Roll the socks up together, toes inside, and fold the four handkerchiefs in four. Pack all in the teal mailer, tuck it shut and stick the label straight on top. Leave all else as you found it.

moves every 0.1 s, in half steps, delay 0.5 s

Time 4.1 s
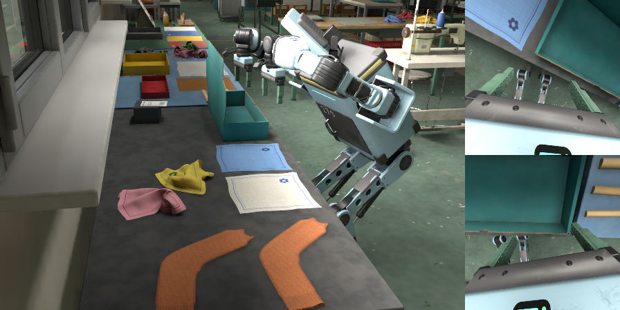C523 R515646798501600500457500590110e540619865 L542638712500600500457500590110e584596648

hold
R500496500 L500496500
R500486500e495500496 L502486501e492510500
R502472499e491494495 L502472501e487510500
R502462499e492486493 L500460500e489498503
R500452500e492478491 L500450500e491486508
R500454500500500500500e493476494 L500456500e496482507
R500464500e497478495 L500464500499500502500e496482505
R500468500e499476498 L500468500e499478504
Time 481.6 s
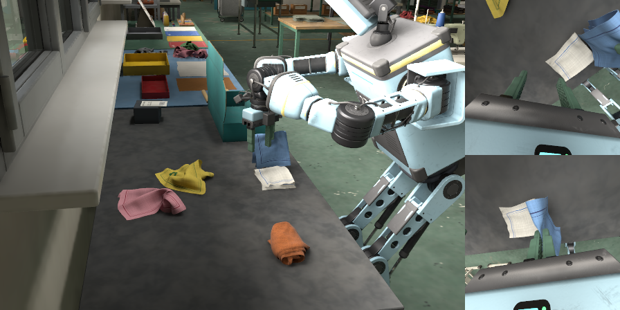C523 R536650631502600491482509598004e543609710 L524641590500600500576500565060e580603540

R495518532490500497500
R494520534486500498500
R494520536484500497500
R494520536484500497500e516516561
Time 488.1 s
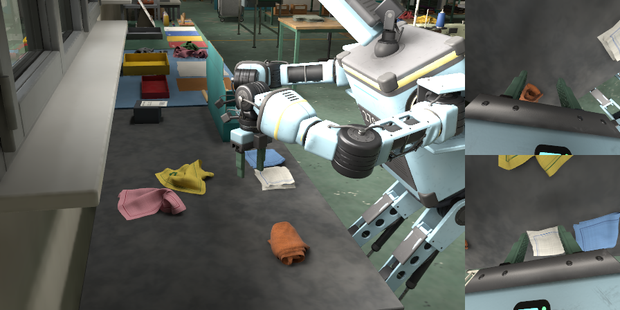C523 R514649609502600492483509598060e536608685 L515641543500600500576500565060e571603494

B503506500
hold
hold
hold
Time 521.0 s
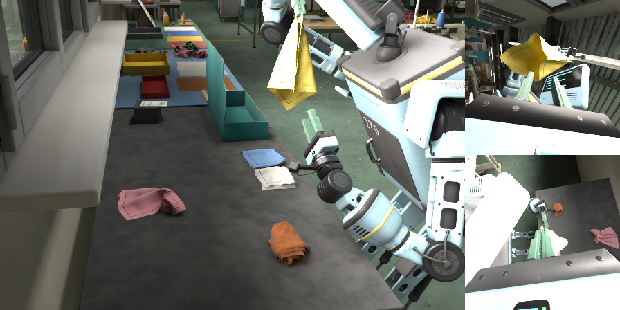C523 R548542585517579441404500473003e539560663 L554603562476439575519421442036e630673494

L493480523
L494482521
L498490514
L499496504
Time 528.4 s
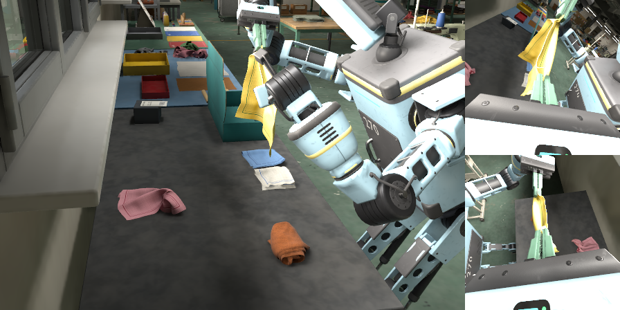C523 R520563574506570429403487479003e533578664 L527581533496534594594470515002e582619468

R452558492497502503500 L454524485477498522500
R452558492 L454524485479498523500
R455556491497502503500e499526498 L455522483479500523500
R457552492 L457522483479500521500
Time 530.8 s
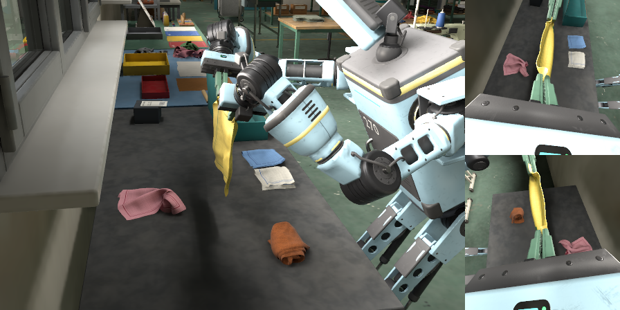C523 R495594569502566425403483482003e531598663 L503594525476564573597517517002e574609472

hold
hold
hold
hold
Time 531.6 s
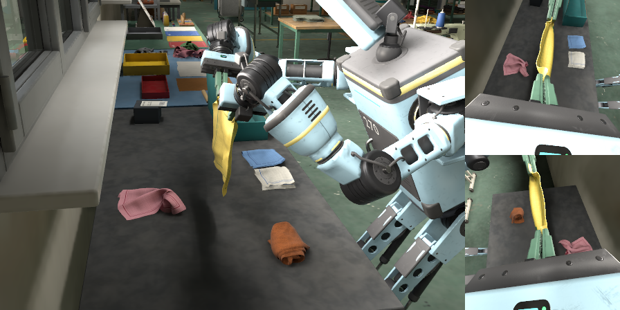C523 R495594569502566425403483482003e531598663 L503594525476564573597517517002e574609472

R468532495500500508500 L468532495495498509500
R460540495502502509500 L462540493496498507500
R462538495501502511500 L462536493495498509500
R464538496501502511500 L462536493493498508500
R464538496501502511500 L462536493493498508500
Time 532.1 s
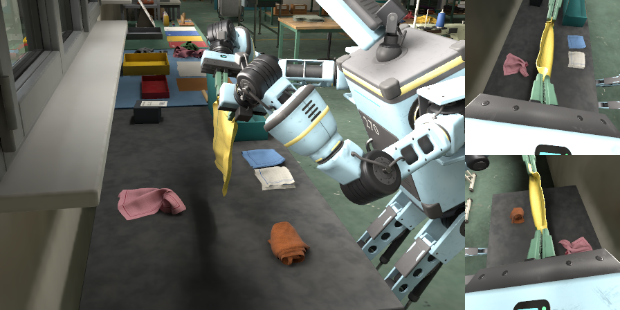C523 R495594569502566425403482482003e531598663 L502594525475564573597518517002e574609472

R462538495501500511500 L462538493493498508500
R462538493502500509500 L462538493495498509500
R462536493500502508500 L464536494495500509500
R462538495499502510500 L464536494493498508500
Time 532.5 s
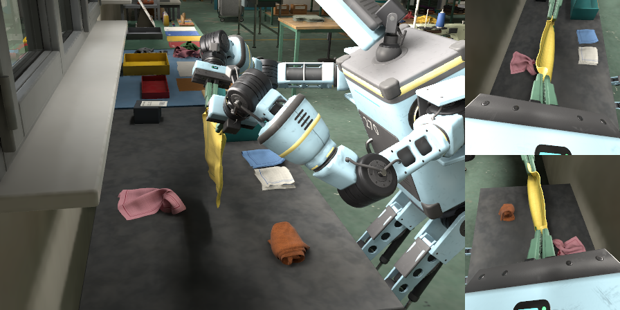C523 R485604567496566425405475483003e531602661 L493603523470565570595525518002e573612475

R462538495501502511500 L462538493493498508500
R468536497502502509500 L466536494495498509500
R490528499502502507500 L490528497496498505500
R514520502e502508521 L516520503496498501500
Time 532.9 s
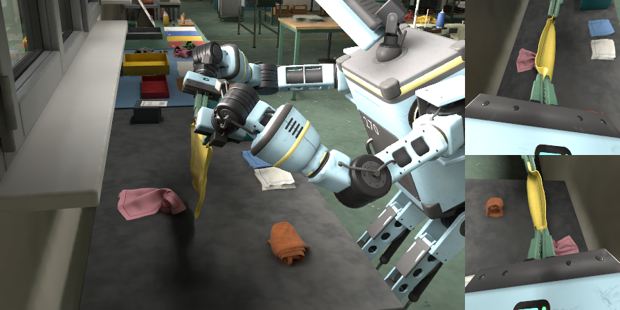C523 R478611566492566425406469483003e531605659 L486610522466565568593531517002e571613477

R526512505501502502500 L526514503496498501500
R527512506502502501500 L528514504
R527516506504500501500 L526514503498500499500
R526516505504500501500 L528516504498500499500e523512478
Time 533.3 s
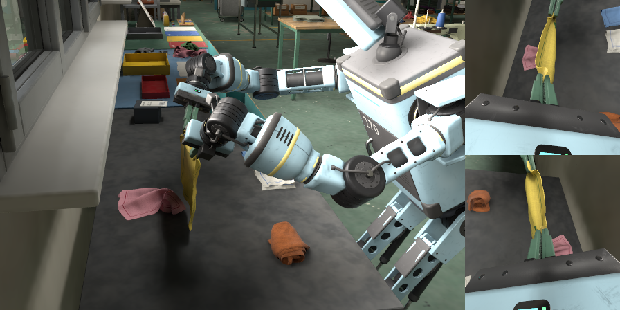C523 R471619565487566426409463484003e531608655 L479618521461565565591537517002e570615480

R531522507504502501500 L534522506496498501500
R539528509504502501500 L538528505494498500500
R541530508504502501500 L542530506494498498500
R540530507506502502500 L541530508496498499500
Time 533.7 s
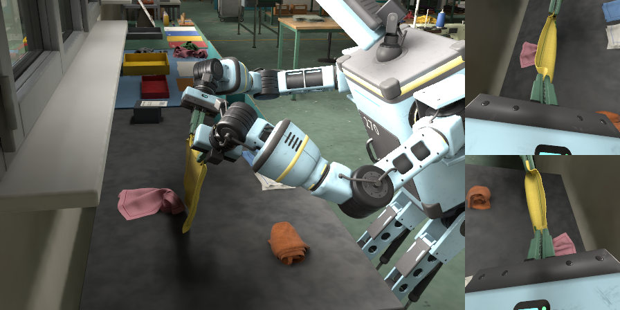C523 R477623566485567427409462484003e532611661 L485622522460567563591538517002e574620476

R541530508506502502500 L541532508496498501500
R541532508506502502500 L542532506494498500500
R541534508506502502500 L542532506494498500500
R541534508506502502500 L540534505494498498500
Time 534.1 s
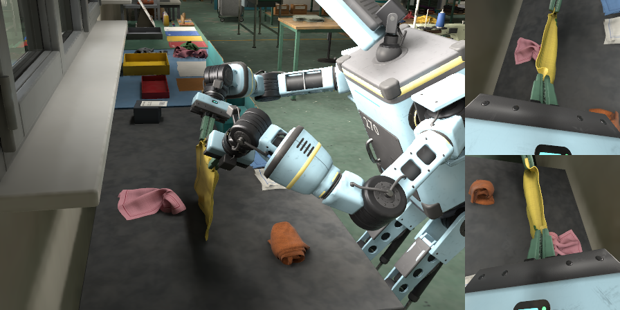C523 R484627567483568429409461484003e533614666 L492627523459569560591539517002e579623472

R541536508508504502500 L542536506492498498500
R540534507508504502500 L541536508492498500500
R541534508506502502500e508508515 L541536508494496500500
R541536508506502502500e508508515 L542536506494496500500
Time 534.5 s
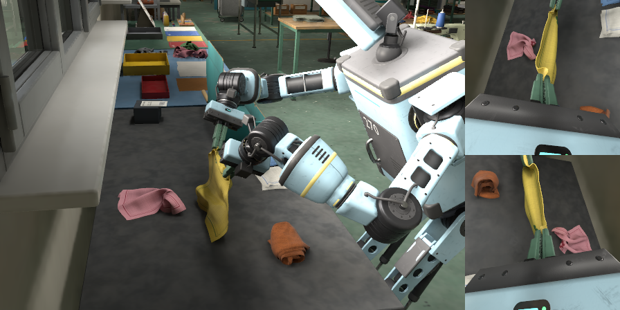C523 R494635569481571432410460484003e535618672 L502635525458571556590540517002e589629466

R541538508508502502500 L540536505492498500500
R541542508508502502500 L540540505492498500500
R540542507508504502500 L541542508494498500500
R540544507508504502500 L542544506494496500500
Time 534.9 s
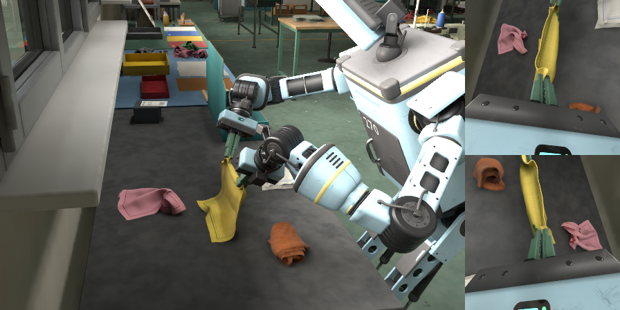C523 R502642570478574436410460484003e537621675 L510642527457574552590540517002e594631464

R541542508506502502500 L542542506492496500500
R541542508506502502500 L542542506492498498500
R540544507508504502500 L540544507494498498500
R538546507508504502500 L538544507494498500500
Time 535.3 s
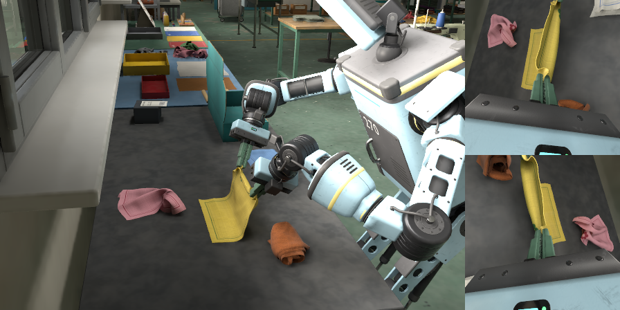C523 R512652572475577441410459484003e540625678 L520651529456577547590541517002e603634460

R536544506506502502500 L536544504494498500500
R535544508506502502500 L534542504494496500500
R529536506 L530536505
R524526505504502501500 L524526505496498499500
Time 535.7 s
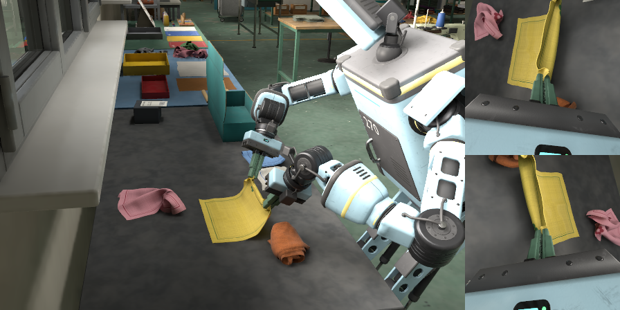C523 R521661574473579445410458484003e542630679 L529661530456579542589541517002e610637459

R520522504 L520522504
R518520503502500501500 L518520503498500499500
R512512503502500501500 L512512501
hold
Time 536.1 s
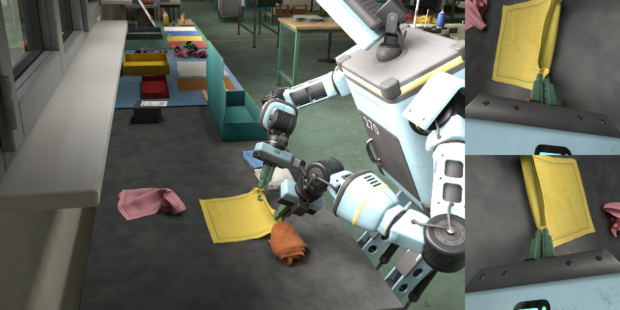C523 R527670575471580448411458484003e544634679 L535669532455580538589542517002e614639458

hold
hold
R499496502500500500511 L502496499498500501511
R501494502502500501524 L503494497498500501525
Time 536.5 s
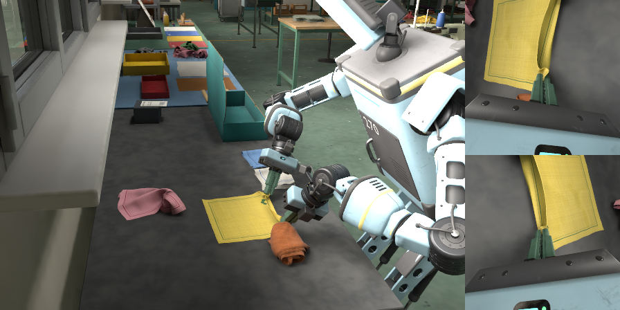C523 R532674576470581449411457484003e546638679 L539674532455581537589542517002e618640458

R501492502 L503492497
R502492501501500498519 L502490499500500500523
R501490502 L502490499
R503488505502500499506e492486500 L502488499499500498506
R502478507510502495500 L505478497493498490500
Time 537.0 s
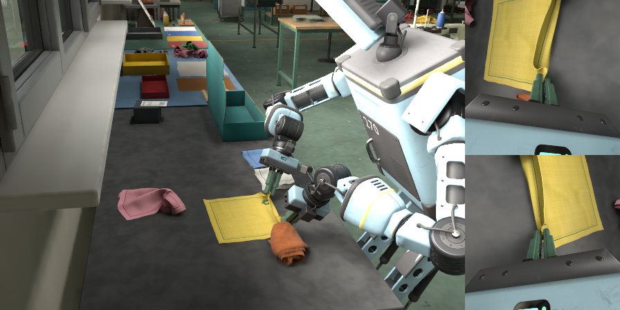C523 R532673576470581450411457484021e546637679 L540673532454581536589543516017e618640458

R504468509518504487506 L506468495487496482506
R503462511523504484500 L506462493484496477500
R501464511525504484500 L504462493484496477500
R481474507523504486500 L485476496485496479500
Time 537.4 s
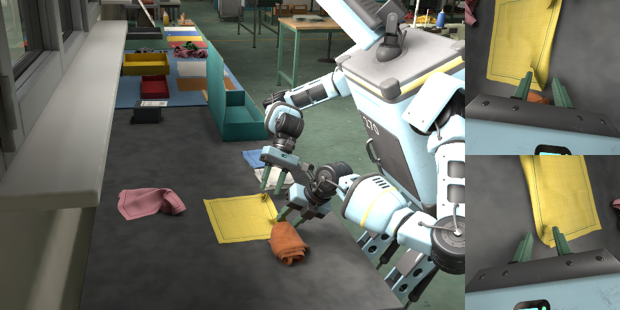C523 R532671577471582451411458484046e545635679 L540671532455582536589542516046e618639457

R462488501518504487500 L463490498487496482500
R452496499518504489500 L452498499487496482500
R452498499518504489500 L451498498487496482500
R453496497518504489500 L451496498486496483500
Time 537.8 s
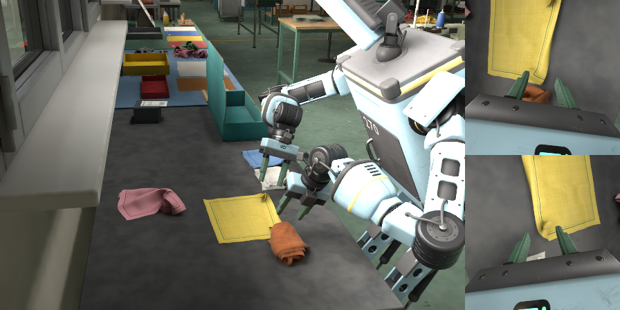C523 R533665579477590463407469481052e541630675 L542664530465590527594532515052e610637459

R452496499518504489500 L452496499488496484500
R452496499518504489500 L454496499488498484500e443468531
R452494499518502489500 L452498499486498483500e444456529
R452494499518502489500 L451496496486496483500e445452532
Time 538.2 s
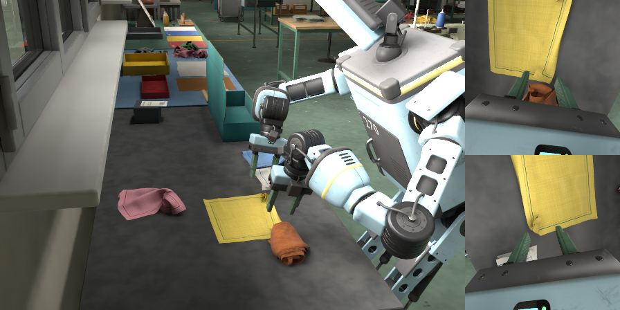C523 R523662579486597479404482480052e535623665 L533662530480597515597518515052e592635467

R455494497515504490500 L457496498488496484500e451454532
R473498498510502495500 L473496498e471472521
Le492490506
hold
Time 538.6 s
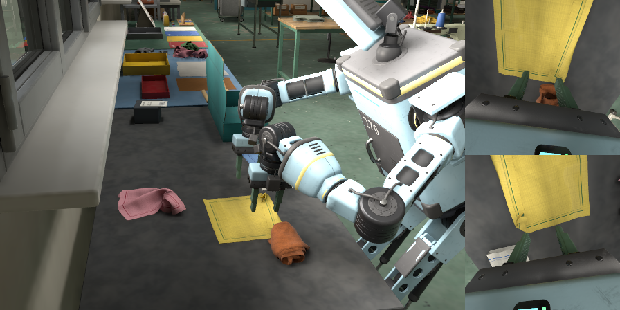C523 R513661579495600493402494481052e533618656 L522661529493600505598507516052e579629475

hold
R510518501 L515516486500498500500e513492477
R521534500 L532532470500498500497e531494459
R527540500500498500500 L542536462500498500500
